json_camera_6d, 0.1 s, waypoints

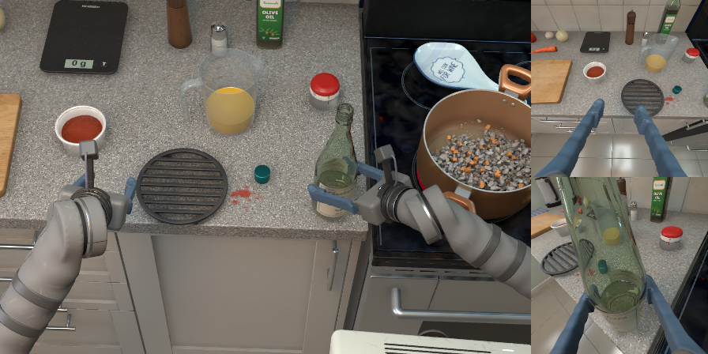R 128 4 1599, -59 -23 77, 73 -55 40, 78. L -259 14 1406, 0 -23 97, 98 19 5, 53. Camera 1394, 2 -57 -82
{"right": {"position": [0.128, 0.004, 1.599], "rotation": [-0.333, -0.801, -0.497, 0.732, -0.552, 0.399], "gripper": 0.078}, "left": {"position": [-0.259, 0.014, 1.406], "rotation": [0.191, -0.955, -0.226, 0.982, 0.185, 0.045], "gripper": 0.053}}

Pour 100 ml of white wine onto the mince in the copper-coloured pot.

{"right": {"position": [0.128, 0.004, 1.599], "rotation": [-0.335, -0.799, -0.499, 0.732, -0.554, 0.395], "gripper": 0.068}, "left": {"position": [-0.270, 0.016, 1.397], "rotation": [0.188, -0.952, -0.240, 0.982, 0.180, 0.055], "gripper": 0.053}}
